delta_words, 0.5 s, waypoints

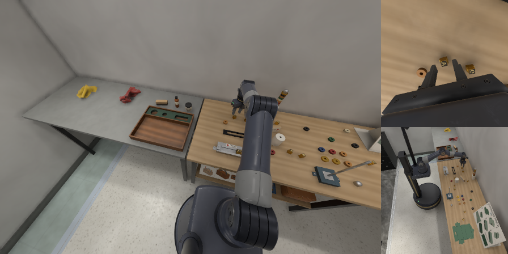R 338 685 646, 0 100 0, 96 0 29, 40. Base. Camera 745, 0 80 60, 100 0 0

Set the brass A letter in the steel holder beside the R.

R left 4 down 28 near 2 ccw 2 B500500500
